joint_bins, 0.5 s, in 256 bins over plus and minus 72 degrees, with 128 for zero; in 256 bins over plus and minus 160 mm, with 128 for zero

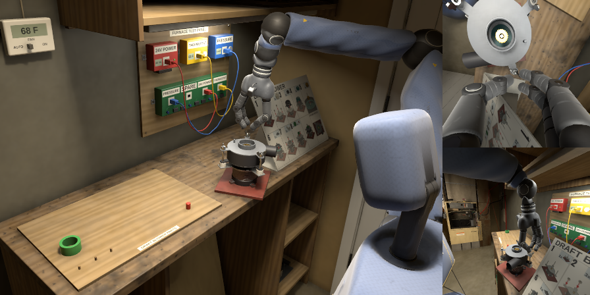R joints 160 46 -137 106 -83 37 121, 674 -407 188, 17 0 -99, 96 24 16, 9, tips 0 -16 176, 15 15 178, -15 15 178. Torso joints 359. Base. Camera -30 583 654, 58 -70 -42, -76 -65 4

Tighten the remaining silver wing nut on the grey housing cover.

134 123 118 129 136 133 36 14 128 128 128 128 128 128 128 128 128 127 128 128 128
